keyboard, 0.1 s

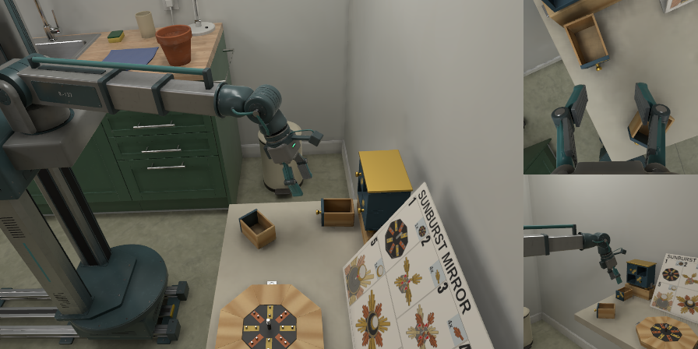R 38 658 779, 34 93 -15, -40 0 -91, 59. Camera 1619, -6 62 78, 100 9 0

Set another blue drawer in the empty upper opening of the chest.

> a20 f7 w1 e4 z7
